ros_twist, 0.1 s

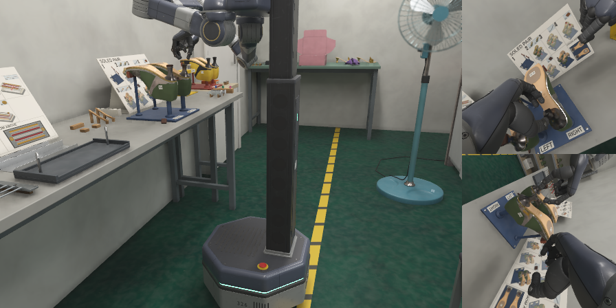R 460 -314 1124, 50 0 -86, 0 100 0, 23, tips 16 21 106, 17 73 108, 6 44 74, -10 40 66, -21 39 60. L 375 -103 1117, 4 -5 -100, -100 2 -4, 29, tips 15 -25 124, 24 -69 125, 7 -69 125, -10 -40 66, -22 -39 59. Base. Camera -371 1422 1203, 31 -89 -32, -95 -32 -3

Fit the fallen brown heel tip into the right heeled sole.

right_twist: {linear: {x: 0.000, y: 0.000, z: 0.000}, angular: {x: 0.00, y: 0.00, z: 0.00}}
right_gripper: {position: 0.023}
right_thumb: {thumb_x: 0.000, thumb_y: 0.000, thumb_z: 0.000}
right_index: {index_x: 0.000, index_y: 0.000, index_z: 0.000}
right_middle: {middle_x: 0.000, middle_y: 0.000, middle_z: 0.000}
right_ring: {ring_x: 0.000, ring_y: 0.000, ring_z: 0.000}
right_little: {little_x: 0.000, little_y: 0.000, little_z: 0.000}
left_twist: {linear: {x: -0.006, y: 0.086, z: 0.082}, angular: {x: -0.09, y: 0.00, z: 0.04}}
left_gripper: {position: 0.039}
left_thumb: {thumb_x: 0.000, thumb_y: 0.031, thumb_z: 0.000}
left_index: {index_x: 0.000, index_y: -0.025, index_z: 0.000}
left_middle: {middle_x: 0.000, middle_y: -0.030, middle_z: 0.000}
left_ring: {ring_x: 0.000, ring_y: 0.000, ring_z: 0.000}
left_little: {little_x: 0.000, little_y: 0.000, little_z: 0.000}
cmd_vel: {linear: {x: 0.000, y: 0.000}, angular: {z: 0.00}}
